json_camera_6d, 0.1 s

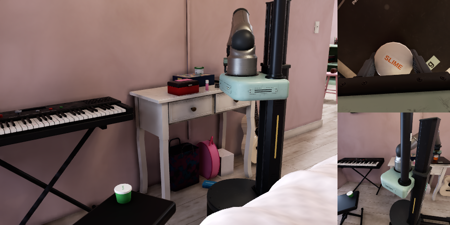R 464 -293 2235, 7 82 57, 99 1 -13, 67. Base. Camera 1132, -3 -97 -26
{"arm": {"position": [0.464, -0.293, 2.235], "rotation": [0.113, -0.569, 0.815, 0.991, 0.010, -0.130], "gripper": 0.067}, "base": [0.000, 0.000, 0.000]}

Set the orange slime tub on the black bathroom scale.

{"arm": {"position": [0.465, -0.283, 2.238], "rotation": [0.111, -0.572, 0.813, 0.992, 0.009, -0.130], "gripper": 0.048}, "base": [0.000, 0.000, 0.000]}
